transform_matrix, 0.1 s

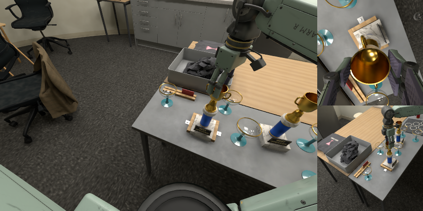R 662 2 1017, -1 0 -100, -89 46 1, 55. Base. Camera 227 34 1339, 61 29 -74, 43 -90 0
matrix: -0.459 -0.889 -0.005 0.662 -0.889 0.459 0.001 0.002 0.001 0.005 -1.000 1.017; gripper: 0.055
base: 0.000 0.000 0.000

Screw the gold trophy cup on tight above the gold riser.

matrix: -0.451 -0.893 -0.005 0.662 -0.893 0.451 0.001 0.002 0.001 0.005 -1.000 1.016; gripper: 0.069
